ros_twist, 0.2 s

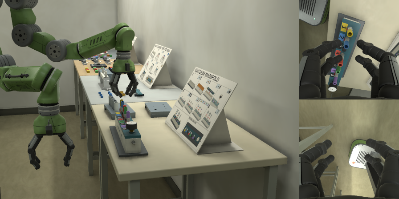R 367 -463 934, 0 0 -100, -96 -27 0, 68, tips 18 -42 146, 18 42 146, -18 42 146, -18 -42 147. L 539 71 1025, 0 0 -100, 88 47 0, 29, tips 19 22 147, 18 -23 146, -18 -22 146, -18 22 146. Base. Camera 680 -1531 1384, -2 97 -23, 100 2 0

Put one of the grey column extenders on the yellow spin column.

right_twist: {linear: {x: 0.000, y: 0.000, z: 0.000}, angular: {x: 0.00, y: 0.00, z: 0.00}}
right_gripper: {position: 0.068}
right_thumb: {thumb_x: 0.000, thumb_y: 0.000, thumb_z: 0.000}
right_index: {index_x: 0.000, index_y: 0.000, index_z: 0.000}
right_middle: {middle_x: 0.000, middle_y: 0.000, middle_z: 0.000}
right_ring: {ring_x: 0.000, ring_y: 0.000, ring_z: 0.000}
left_twist: {linear: {x: -0.047, y: 0.190, z: 0.011}, angular: {x: 0.00, y: 0.00, z: 0.00}}
left_gripper: {position: 0.029}
left_thumb: {thumb_x: 0.000, thumb_y: 0.000, thumb_z: 0.000}
left_index: {index_x: 0.000, index_y: 0.000, index_z: 0.000}
left_middle: {middle_x: 0.000, middle_y: 0.000, middle_z: 0.000}
left_ring: {ring_x: 0.000, ring_y: 0.000, ring_z: 0.000}
cmd_vel: {linear: {x: 0.000, y: 0.000}, angular: {z: 0.00}}
